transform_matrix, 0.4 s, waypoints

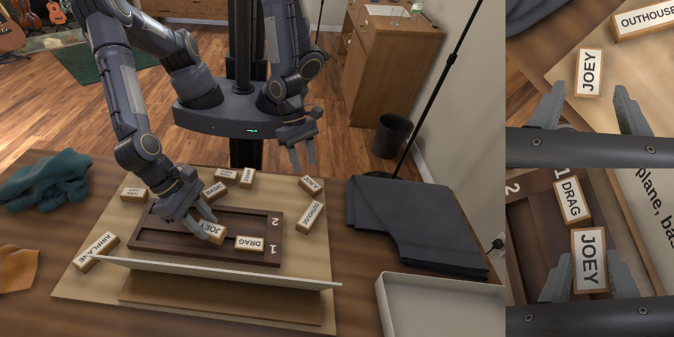R 596 5 86, 15 58 -80, 97 -25 0, 35. L 348 231 83, 39 34 -86, 66 -75 0, 50. Base. Camera 972 143 629, -73 -7 -68, -12 99 2
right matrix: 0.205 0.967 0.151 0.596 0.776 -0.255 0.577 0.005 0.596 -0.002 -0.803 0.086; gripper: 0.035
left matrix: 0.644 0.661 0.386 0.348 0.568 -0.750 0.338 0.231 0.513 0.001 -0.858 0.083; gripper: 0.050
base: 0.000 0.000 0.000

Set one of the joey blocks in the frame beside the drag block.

right matrix: 0.017 1.000 0.006 0.601 0.814 -0.017 0.581 0.026 0.581 -0.005 -0.814 0.086; gripper: 0.025
left matrix: 0.644 0.661 0.385 0.348 0.568 -0.750 0.338 0.231 0.513 0.002 -0.859 0.083
base: 0.000 0.000 0.001
